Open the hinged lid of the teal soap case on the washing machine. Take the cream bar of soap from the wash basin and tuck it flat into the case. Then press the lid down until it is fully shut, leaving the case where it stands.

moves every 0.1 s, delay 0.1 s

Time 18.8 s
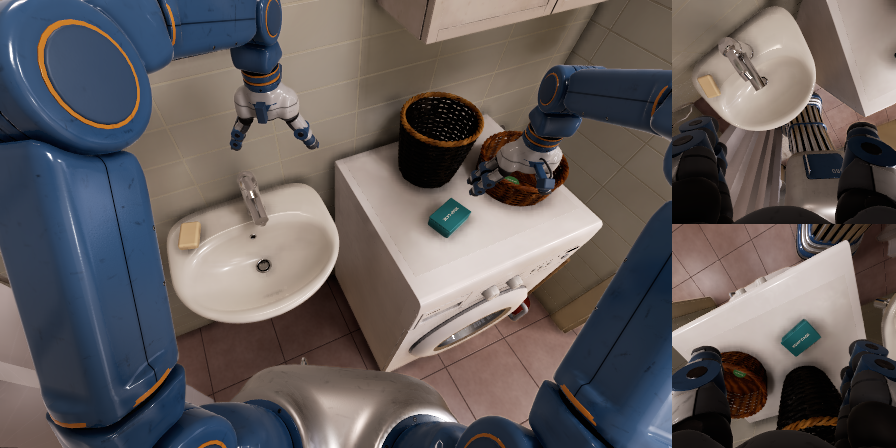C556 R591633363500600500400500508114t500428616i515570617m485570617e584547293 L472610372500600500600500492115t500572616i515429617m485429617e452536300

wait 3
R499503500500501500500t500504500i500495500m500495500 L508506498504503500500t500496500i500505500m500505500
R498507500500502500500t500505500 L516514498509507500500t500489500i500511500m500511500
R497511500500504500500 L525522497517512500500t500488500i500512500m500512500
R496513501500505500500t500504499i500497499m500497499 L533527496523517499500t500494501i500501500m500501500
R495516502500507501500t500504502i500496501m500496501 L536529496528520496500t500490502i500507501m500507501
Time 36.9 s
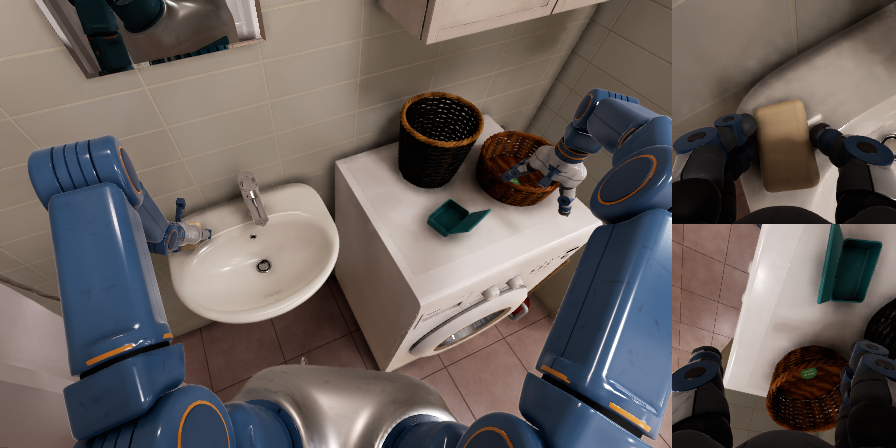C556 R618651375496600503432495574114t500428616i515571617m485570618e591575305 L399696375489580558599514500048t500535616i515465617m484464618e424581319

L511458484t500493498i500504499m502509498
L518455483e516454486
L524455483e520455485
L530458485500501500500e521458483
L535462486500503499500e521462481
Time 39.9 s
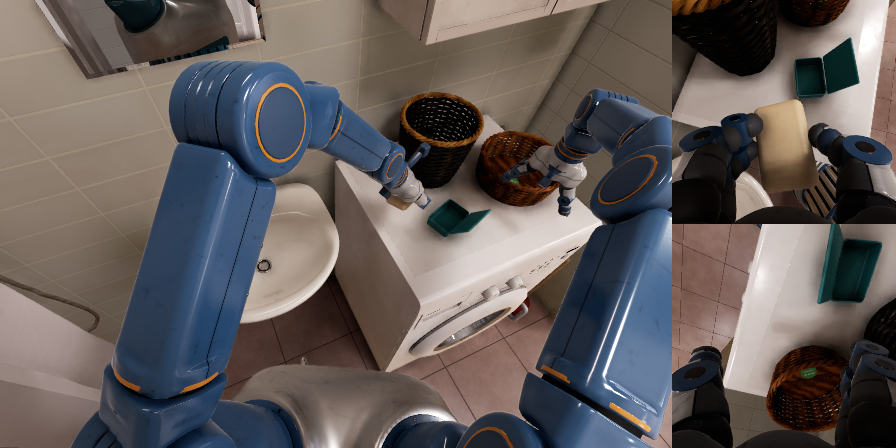C556 R618651375496600504432495574114t500428616i515571617m485570618e591575305 L544650374543583537564501423044t500534616i516472616m485463618e481553312

L548517515500507499500
L546521514500506499500
L542525514500504499500
L534528512
L525529510
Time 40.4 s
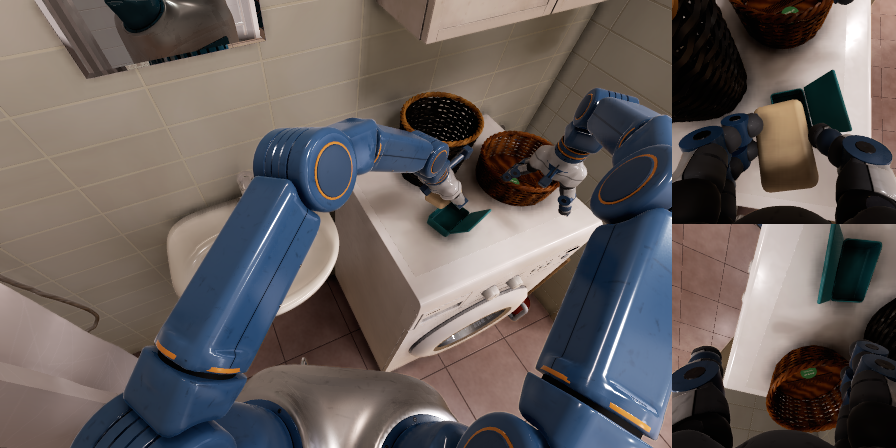C556 R618651375496600504432495574114t500428616i515571617m485570618e590574305 L570660382547583530554499416044t500534616i516472616m485463618e494579319

L516525506
L509519504
L504509502
L501503500500500500500
Lm501511497
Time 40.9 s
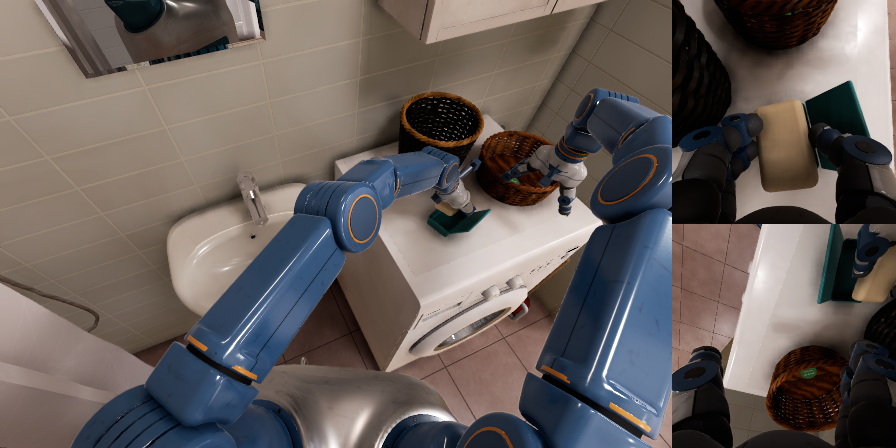C556 R618651375496600504432495574114t500428616i515571617m485570618e591574305 L578672385548583530554499416044t500534616i516472616m485463618e502598317

hold
hold
hold
L500498500
hold
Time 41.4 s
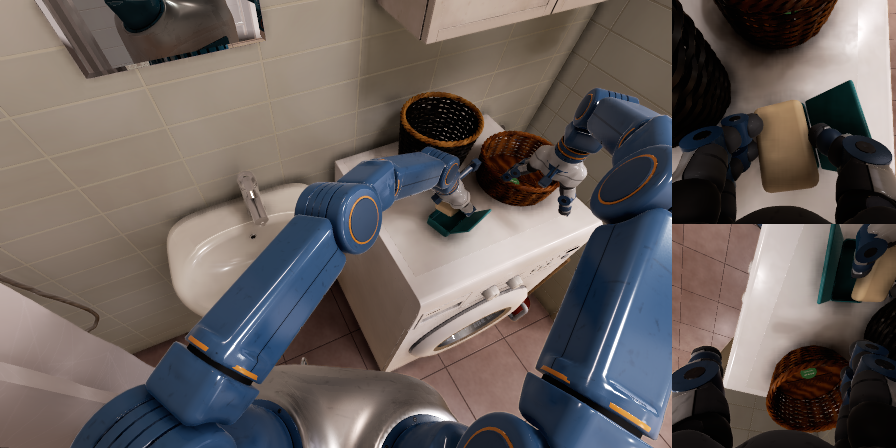C556 R618651375496600503432495574114t500428616i515571617m485570618e591575305 L578672385548583530554499416044t500534616i515472616m484464618e502598317

hold
L500499499
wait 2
L500505499501500497500
L501511498501499493500
L500515498501498492500
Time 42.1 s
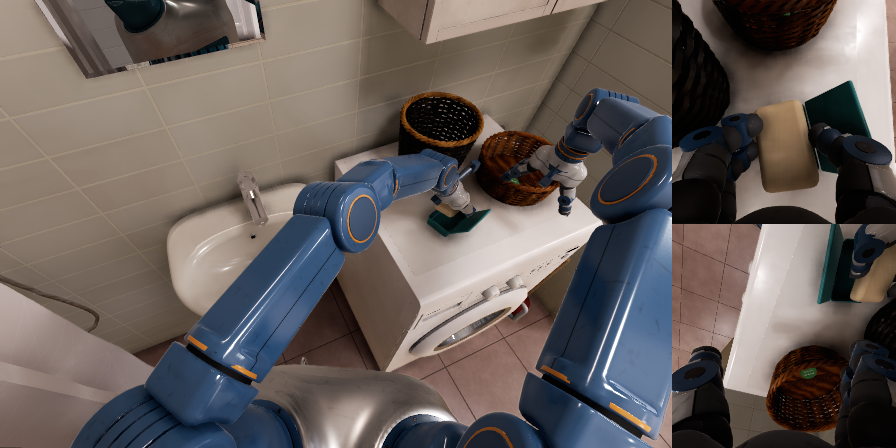C556 R618651375496600504432495574114t500428616i515571617m485570618e590575305 L578673385550581531554498416044t500534616i515472616m484464618e502598318

L500515498500499493500
L500513499500500496500
L500510499
hold
Lm503510497
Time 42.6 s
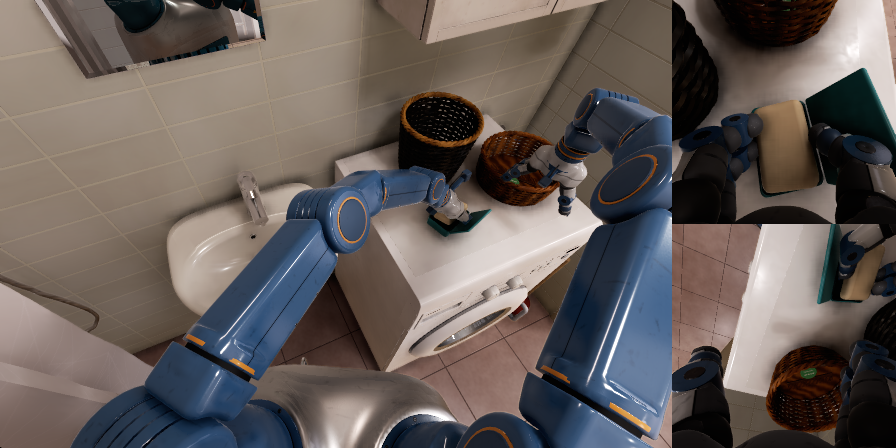C556 R618651375496600503432495574114t500428616i515571617m485570618e591575305 L579680385556576532555494417044t500535616i515472616m485464618e498603319

L499500500
hold
Lt500495499m502508498
L500501499t500498500m501503500
Lt500501500i500499500m500499500
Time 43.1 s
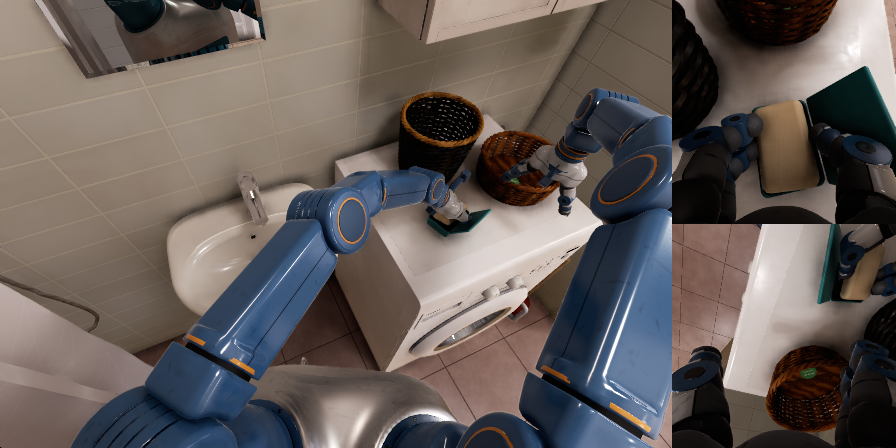C556 R618651375496600503432495574114t500428616i515571617m485570618e591575305 L578680385556576532555494417044t500535616i515472616m485463618e498604319

L499500500t500501500i500498500m500499500
L499498501t500502500i500497500m500498500
L499491501t500503500i500497500m500498500
L499482501500499501500t500506500i500492501m500495500
L499472498499498503500t500507499i500489501m500494499
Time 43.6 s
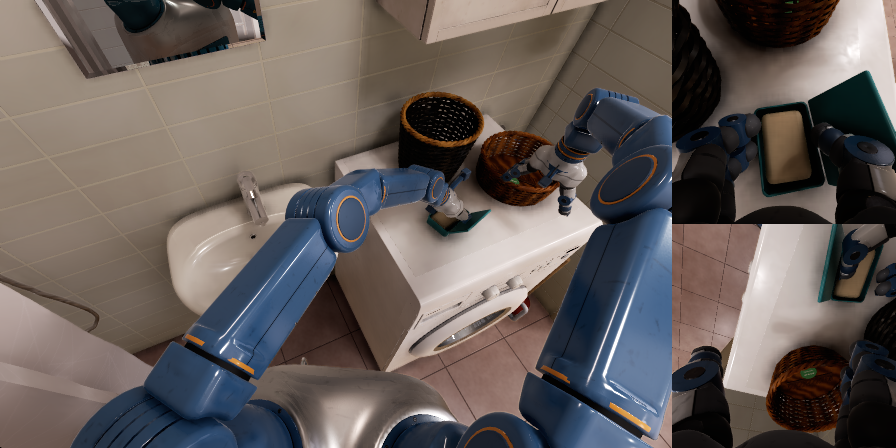C556 R618651375496600503432495574114t500428616i515571617m485570618e591575305 L578678385556576532555494417049t500537616i515469616m484461618e498603319

L500466494498497506500i500490501m500497499
L503469484498496509500t500504500i500492501
L506477474497495511500t500502500
L508489468497494511500
L508501467497495509500
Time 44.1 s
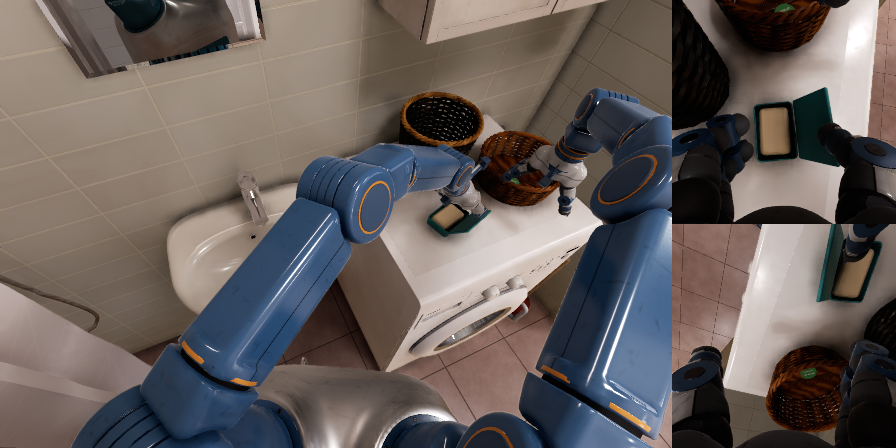C556 R618651375496600503432495574114t500428616i515571617m485570618e591575305 L580664378542585532562499421063t500544616i515459617m484457617e504585314

L504516475498496507500
L501526485498498504500e510512495
L499527493499499502500e505517501
L498520498
L499511499
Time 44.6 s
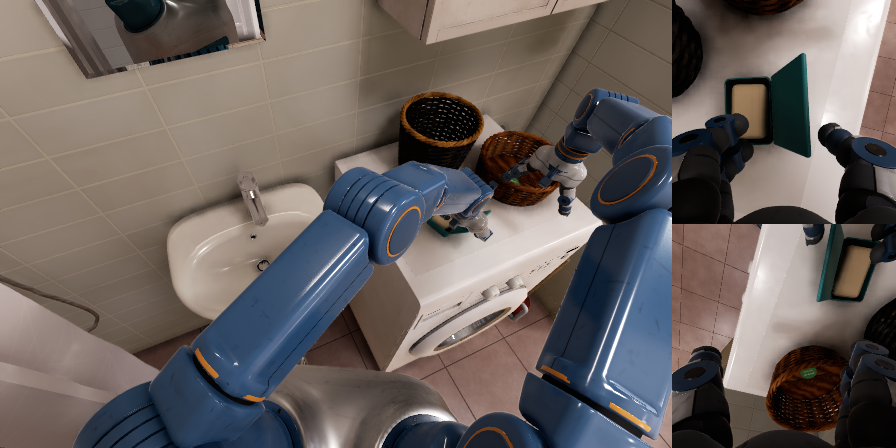C556 R618651375496600503432495574114t500428616i515571617m485570618e591575305 L581674368533589532566503425064t500544616i515458617m484458617e513585308

hold
hold
hold
L495496504500502500500
L490493509500503500500
L486488514
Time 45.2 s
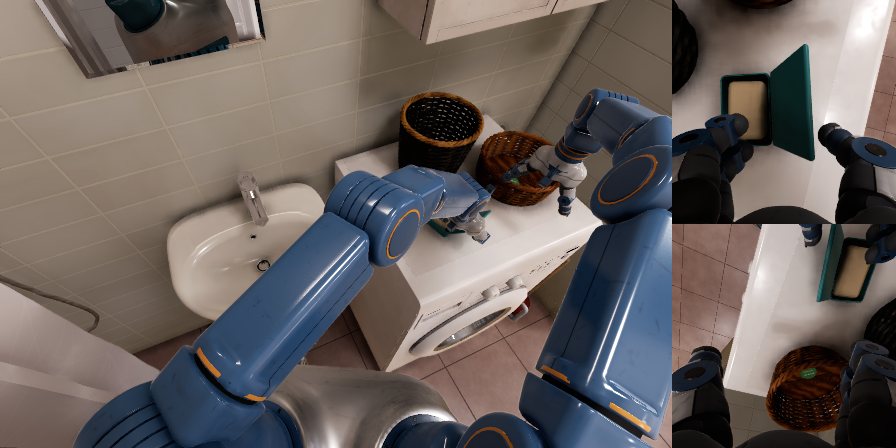C556 R618651375496600504432495574114t500428616i515571617m485570618e590575305 L580676369533589531565503424064t500544616i515458617m484458617e512586309

L483485518
L482487521
L481492523
L480500523
L481505522
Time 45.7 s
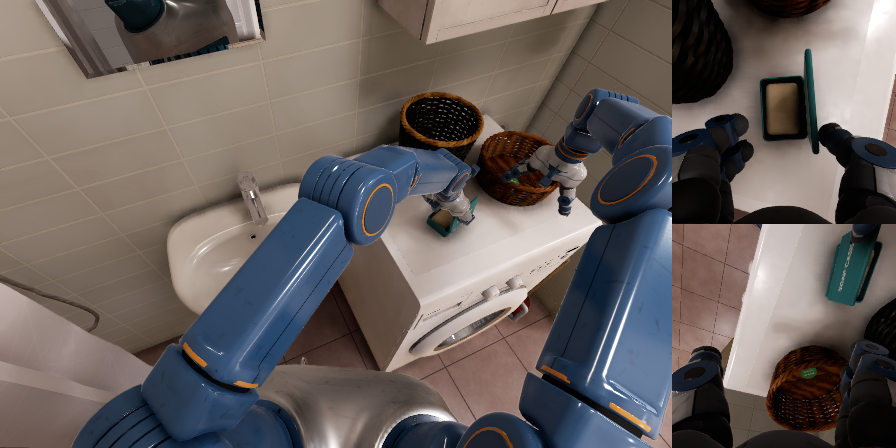C556 R618651375496600504432495574114t500428616i515571617m485570618e591575305 L571670379533589531564503423064t500544616i515458617m484458617e504584315

L482512520
L484515518
L488517513
L492515509
L495513506
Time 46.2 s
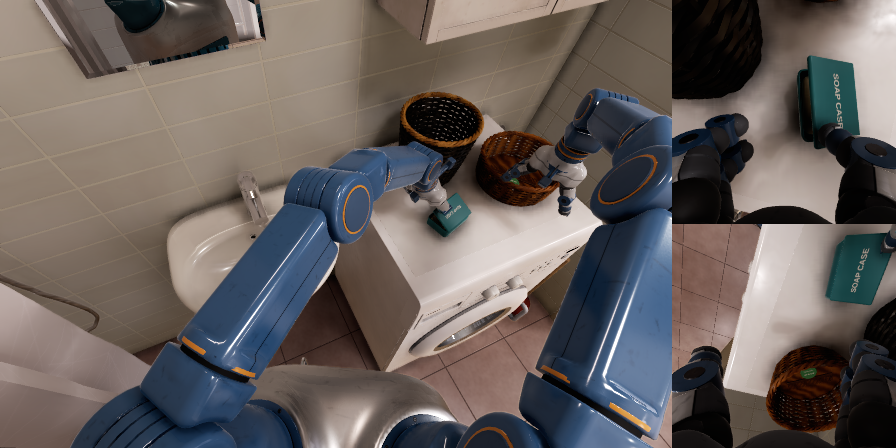C556 R618651375496600503432495574114t500428616i515571617m485570618e591575305 L562676389533589531564503423064t500544616i515458617m484458617e499594319

L497510503
L498508501
L499508500
L499511500
L499513500
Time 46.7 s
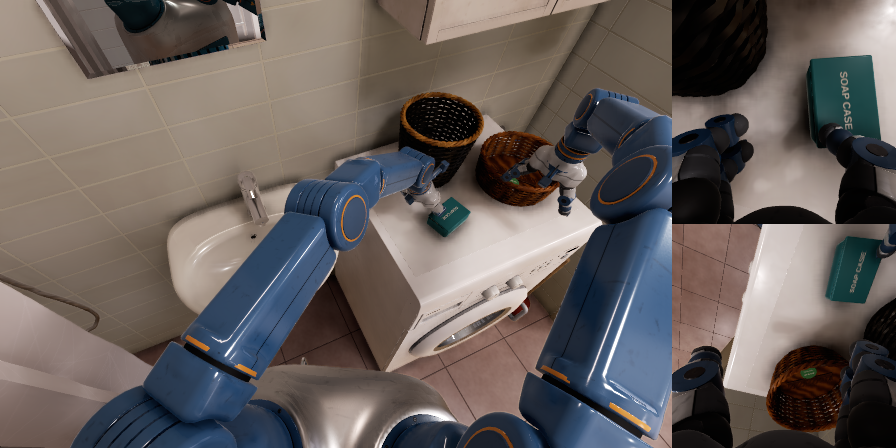C556 R618651376496600504432495574114t500428616i515571617m485570618e591575306 L561681392534589531564502423064t500544616i515458617m484458617e498600320

hold
L500511499
Lt500498501
hold
L500509499t500501501i500496500m500497500
